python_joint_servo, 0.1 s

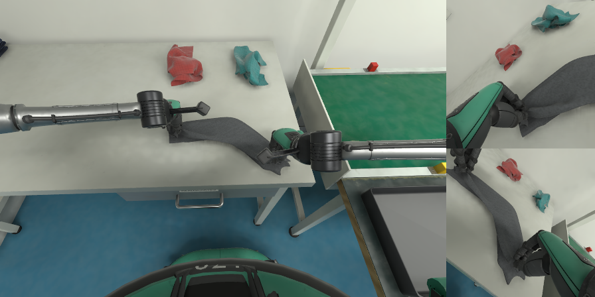R joints 85 64 -116 131 22 -59 87, 397 -171 812, -1 0 -100, 100 10 -1, 0, tips 15 40 125, 22 52 126, 5 52 125, -12 47 122, -28 49 109. L joints 82 42 -104 106 33 -63 87, 515 114 813, 1 1 -100, -100 -5 -1, 0, tips 16 -40 125, 22 -53 127, 3 -46 125, -13 -47 122, -28 -49 109. Torso joints 267. Base. Head -3 52. Camera 117 -4 1307, 54 -3 -84, -5 -100 1
right.servo_j([1.485, 1.123, -2.018, 2.282, 0.376, -1.027, 1.510])
right.gripper.move(0.000)
right.move_thumb(0.015, 0.040, 0.125)
right.move_index(0.022, 0.052, 0.126)
right.move_middle(0.005, 0.052, 0.125)
right.move_ring(-0.012, 0.047, 0.122)
right.move_little(-0.028, 0.049, 0.109)
left.servo_j([1.431, 0.736, -1.820, 1.847, 0.571, -1.106, 1.517])
left.gripper.move(0.000)
left.move_thumb(0.016, -0.040, 0.125)
left.move_index(0.022, -0.053, 0.127)
left.move_middle(0.003, -0.046, 0.125)
left.move_ring(-0.013, -0.047, 0.122)
left.move_little(-0.028, -0.049, 0.109)
torso.move(0.267)
base.move(0.000, 0.000, 0.000)
head.move(-0.051, 0.901)

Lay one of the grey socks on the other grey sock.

right.servo_j([1.458, 1.113, -2.023, 2.269, 0.342, -1.023, 1.531])
right.move_thumb(0.019, 0.076, 0.107)
right.move_index(0.019, 0.034, 0.117)
right.move_middle(0.005, 0.043, 0.120)
right.move_ring(-0.012, 0.048, 0.122)
right.move_little(-0.028, 0.050, 0.109)
left.servo_j([1.412, 0.733, -1.825, 1.841, 0.547, -1.099, 1.530])
left.move_thumb(0.019, -0.075, 0.107)
left.move_index(0.019, -0.031, 0.116)
left.move_middle(0.005, -0.038, 0.120)
left.move_ring(-0.013, -0.047, 0.121)
head.move(-0.053, 0.901)
